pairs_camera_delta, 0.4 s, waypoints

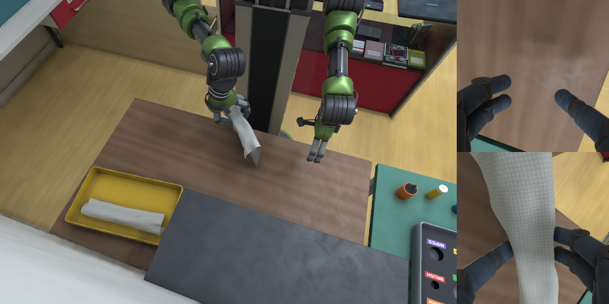R 26 -115 882, 40 31 86, 84 -50 -21, 36, tips 0 -26 145, 12 27 147, -12 27 147. L 284 0 904, -6 69 72, 29 -68 68, 45, tips 0 32 146, 12 -31 147, -12 -30 147. Base. Camera 902, -2 -48 -88

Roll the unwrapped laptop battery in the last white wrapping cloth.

R: position x=+3 y=-9 z=+2 rotation rx=+1.2 ry=+12.0 rz=+16.1 grip=-15 thumb thumb_x=+0 thumb_y=+17 thumb_z=-6 index index_x=+0 index_y=-15 index_z=-4 middle middle_x=+0 middle_y=-15 middle_z=-4 | L: position x=+0 y=+0 z=+0 thumb thumb_x=+0 thumb_y=-1 thumb_z=+0 index index_x=+0 index_y=+0 index_z=+0 middle middle_x=+0 middle_y=+0 middle_z=+0
